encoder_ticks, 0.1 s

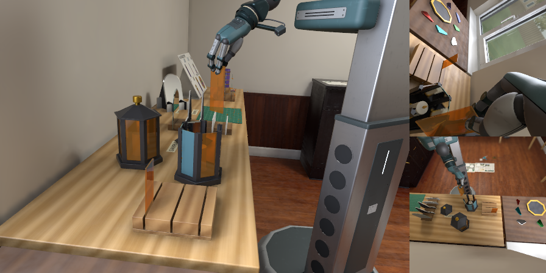R joints -91 43 123 -31 -29, 51 519 1048, 28 20 -94, -41 91 7, 0, tips 16 40 123, 21 51 126, 5 52 125. Torso joints 868. Base. Camera -624 909 1123, 83 -44 -33, -46 -89 5
1008,2535,3452,1690,1721,0,16,40,123,21,51,126,5,52,125,868,0,0,2048

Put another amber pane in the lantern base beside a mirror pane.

1008,2535,3452,1690,1721,0,22,82,96,17,18,105,5,36,115,868,13,0,2058
